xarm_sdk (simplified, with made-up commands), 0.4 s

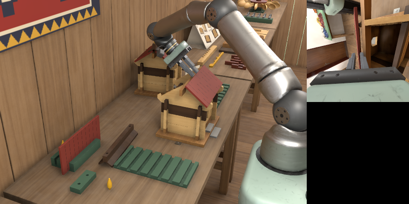R 432 -343 264, -75 0 -66, 66 -1 -75, 13. Base. Camera 73 950 787, 34 -83 -45, -92 -39 1
arm.set_servo_cartesian([432.1, -342.7, 263.9, -131.6, 0.2, 89.5])
arm.set_gripper_position(104)
base.move(0.0, 0.0, 0.0)

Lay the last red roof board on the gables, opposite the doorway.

arm.set_servo_cartesian([480.6, -289.9, 258.0, -138.4, 0.2, 89.5])
arm.set_gripper_position(204)
base.move(0.0, -0.2, 0.0)
